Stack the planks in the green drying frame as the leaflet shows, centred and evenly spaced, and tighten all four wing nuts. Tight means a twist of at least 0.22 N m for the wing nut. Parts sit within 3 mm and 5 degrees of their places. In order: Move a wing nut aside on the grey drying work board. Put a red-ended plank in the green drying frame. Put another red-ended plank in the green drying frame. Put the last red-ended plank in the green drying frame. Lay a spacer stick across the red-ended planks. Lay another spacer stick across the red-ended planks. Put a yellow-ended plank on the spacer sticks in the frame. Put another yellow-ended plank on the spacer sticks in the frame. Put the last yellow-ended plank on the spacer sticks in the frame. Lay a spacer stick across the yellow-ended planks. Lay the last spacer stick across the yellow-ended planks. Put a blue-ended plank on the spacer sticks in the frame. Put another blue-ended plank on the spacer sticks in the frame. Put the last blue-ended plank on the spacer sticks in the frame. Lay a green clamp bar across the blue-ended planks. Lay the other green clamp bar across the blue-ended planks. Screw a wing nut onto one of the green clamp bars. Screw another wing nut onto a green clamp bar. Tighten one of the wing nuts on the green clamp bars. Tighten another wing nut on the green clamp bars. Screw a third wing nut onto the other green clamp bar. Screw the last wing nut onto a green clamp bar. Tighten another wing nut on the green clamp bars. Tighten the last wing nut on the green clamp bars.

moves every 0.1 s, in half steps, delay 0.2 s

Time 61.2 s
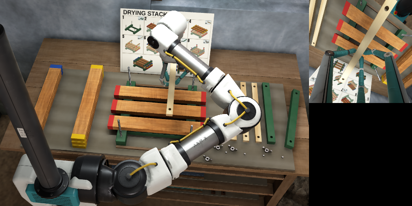C554 R510771473500600500401500510021t500478699i511510697m490510697e562723399

R366502492e452486560
R366504490
R372506491
R384508493
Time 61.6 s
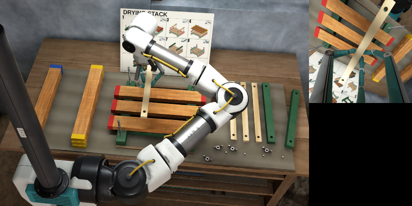C554 R487772472500600500401500510021t500478699i511510698m490510697e554720411

R402512493m504492498
R422514494
R446518495
R466516496
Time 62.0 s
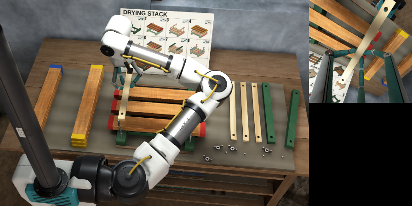C554 R467774471500600500401500510021t500478699i511510698m490510697e543719422

R482512498
Ri496492497m504491497
hold
hold
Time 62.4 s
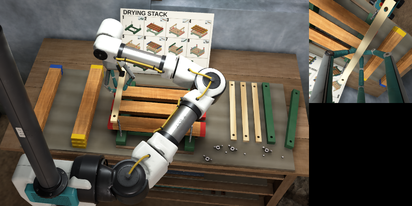C554 R461777471500600500401500510021t500478699i511510698m490510697e539720425

Ri496494498m505493498
hold
hold
R500498498
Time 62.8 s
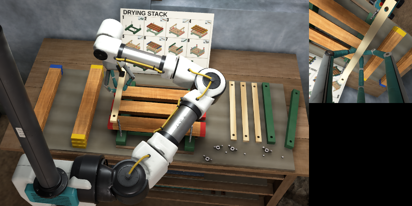C554 R461777471500600500401500510021t500478699i510510697m490510697e539721425

R502500498500500498500
R506502497501500496500
R508504497501500494500e500492498
R508504497501500494500e504498497
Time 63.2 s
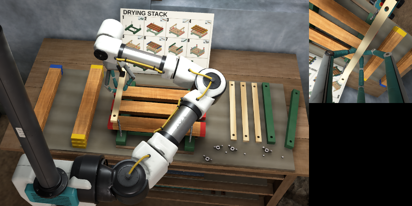C554 R462777471500600500401500510021t500478699i510510697m490510697e539721425

R508504499e500496498
R506504499499500496500e502502498
R506506499
R503508496
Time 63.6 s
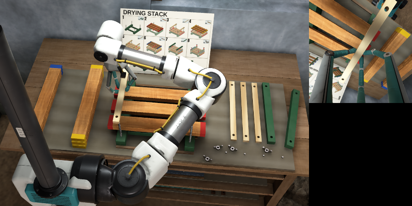C554 R464778471503600500401503510021t500478699i510510697m490510697e540720425

R500510498
R498510498
R498510498
R498510498
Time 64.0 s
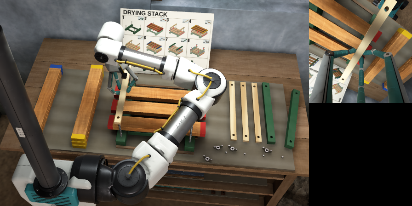C554 R465780471504600500401504510021t500478699i510510697m490510697e540720425

R498510498
hold
R496502497
hold
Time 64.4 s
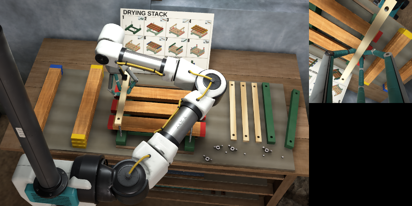C554 R465782471504600500401504510021t500478699i510510697m490510697e540722425

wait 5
R498512500
R498526500
R498544498
R498554498
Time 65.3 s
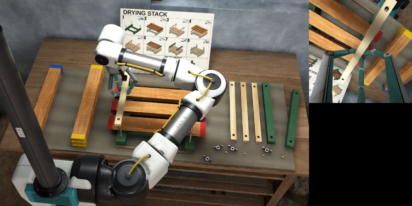C554 R465783471504600500401504510021t500478699i510510697m490510697e540722425

R498558498
R498556498
R498550498
R498542498502500500500
